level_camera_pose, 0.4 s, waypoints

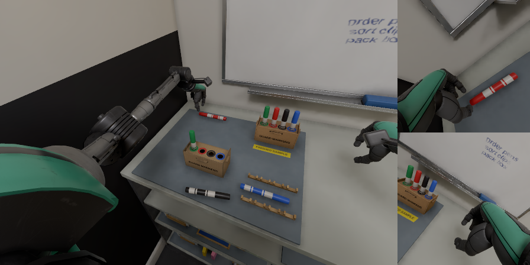R 382 354 306, 0 94 33, 39 -31 87, 18, tips 15 24 124, 15 70 125, 6 44 74, -10 41 66, -21 39 59. L -26 433 702, 0 100 0, -45 0 -89, 18, tips 15 -24 124, 15 -70 125, 6 -43 75, -10 -40 66, -21 -39 59. Base. Head 36 34. Camera 495, -5 65 76, 100 8 0
R596589327500594533539469587018t500500500i500500500m500500500r500500500l500500500 L493608425500600500455500411018t500500500i500500500m500500500r500500500l500500500 B500500500 E500500

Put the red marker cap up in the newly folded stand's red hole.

Rt500499500i499500500r500500499 L494618425500600500456500410017
